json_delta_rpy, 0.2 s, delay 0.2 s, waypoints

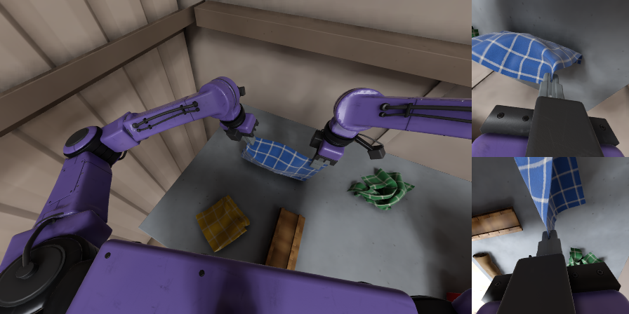R 422 -189 167, 1 0 -100, 95 -30 1, 2. L 483 17 169, 21 -39 -90, 34 89 -31, 2. Base. Head 9 56. Camera 120 11 600, 55 8 -83, 15 -99 0

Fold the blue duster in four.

{"right": {"position": {"x": -24.2, "y": 7.4, "z": -18.1}, "rotation": {"roll": 0.1, "pitch": 0.1, "yaw": 0.0}, "grip": 0.03}, "left": {"position": {"x": -24.0, "y": 6.8, "z": -18.9}, "rotation": {"roll": 2.8, "pitch": 1.4, "yaw": 0.0}, "grip": 0.03}, "base": {"forward": 0.8, "left": 0.0, "turn_left": 0.0}, "head": {"pan": 0.0, "tilt": -0.1}}
